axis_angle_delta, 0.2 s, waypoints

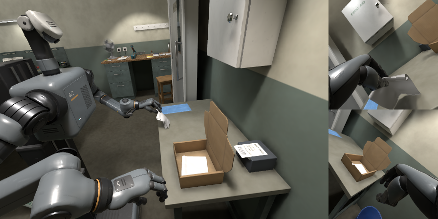R 419 -398 189, 32 13 -94, 87 36 34, 28, tips 16 25 124, 26 69 125, 6 69 124, -15 70 121. L 472 219 111, 70 0 -71, -71 0 -70, 0, tips 16 -37 125, 24 -53 126, 6 -52 125, -13 -40 60. Base. Camera 469 -660 589, 4 88 -47, 99 -9 -8

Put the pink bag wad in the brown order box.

right position: 0.0 -0.1 0.0; gripper: 2.8; thumb: 0.0 0.0 0.0; index: 0.0 0.0 0.0; middle: 0.0 -0.1 0.0; ring: 0.0 0.0 0.0
left position: 1.7 -3.8 2.5; rotation: 0.58 -0.34 0.74 0.3; thumb: 0.2 -1.5 -0.5; index: -0.1 0.9 -0.3; middle: 0.0 0.7 -0.3; ring: 0.0 -0.1 -0.3
base: 0.0 0.0 0.0
